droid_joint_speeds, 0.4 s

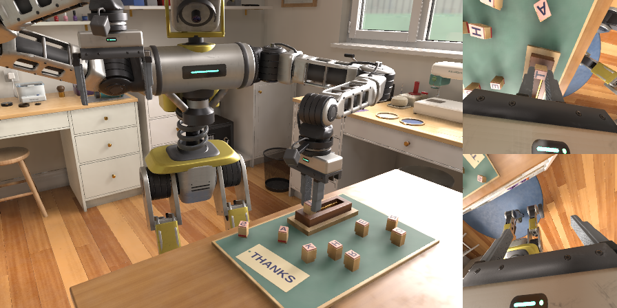R joints 132 63 -92 124 -54 107 -113, 289 -234 1162, 0 0 -100, 0 -100 0, 110. L joints 84 38 -90 104 -96 88 -12, 432 134 923, 0 0 -100, -98 -20 -1, 21. Torso joints 418. Base. Camera 1034 -283 1314, -87 33 -36, 36 93 -1

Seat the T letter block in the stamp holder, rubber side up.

[0.00, 0.00, 0.00, 0.00, 0.00, 0.00, 0.00, 0.00, -0.04, 0.00, -0.02, -0.01, -0.04, -0.03, 0.00, 1.00, 0.000, 0.000, 0.000, 0.000]
